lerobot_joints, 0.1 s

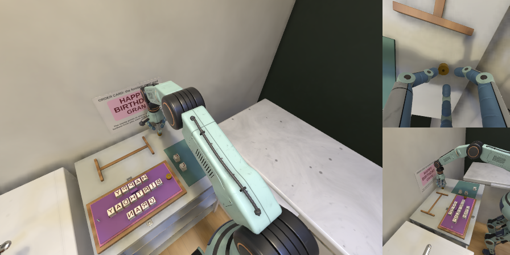R joints 3 61 52 0 60 11, 661 -33 862, 1 -1 -100, 97 -23 1, 37, tips 0 -26 146, 23 13 146, -22 14 147. Torso joints 292. Base. Camera 37 165 1544, 56 -39 -73, -57 -82 0
{"j1.pos": 2.6, "j2.pos": 60.6, "j3.pos": 51.8, "j4.pos": -0.1, "j5.pos": 60.5, "j6.pos": 10.9, "grip.pos": 26, "thumb_x.pos": 0.0, "thumb_y.pos": -26.5, "thumb_z.pos": 146.4, "index_x.pos": 23.2, "index_y.pos": 13.5, "index_z.pos": 146.1, "middle_x.pos": -22.5, "middle_y.pos": 13.7, "middle_z.pos": 146.6, "t1.pos": 292.3, "forward.pos": 0.0, "left.pos": 0.0, "turn_left.pos": 0.0}

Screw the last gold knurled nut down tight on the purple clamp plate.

{"j1.pos": 2.5, "j2.pos": 60.6, "j3.pos": 53.1, "j4.pos": -0.1, "j5.pos": 59.1, "j6.pos": 11.0, "grip.pos": 26, "thumb_x.pos": 0.0, "thumb_y.pos": -27.0, "thumb_z.pos": 146.6, "index_x.pos": 23.7, "index_y.pos": 13.7, "index_z.pos": 146.0, "middle_x.pos": -22.7, "middle_y.pos": 13.8, "middle_z.pos": 145.7, "t1.pos": 292.3, "forward.pos": 0.0, "left.pos": 0.0, "turn_left.pos": 0.0}
